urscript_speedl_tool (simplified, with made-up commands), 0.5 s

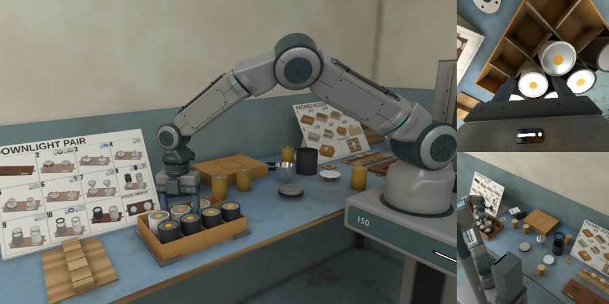R -143 400 803, 1 100 0, 98 -1 -21, 78. Base. Camera 469, -1 27 96, 100 3 0

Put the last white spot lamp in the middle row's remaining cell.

speedl(in_tool([0.042, 0.008, -0.130, 0.00, 0.00, 0.00]), a=5)
rq_move(74)
set_base([0.000, 0.000, 0.000])
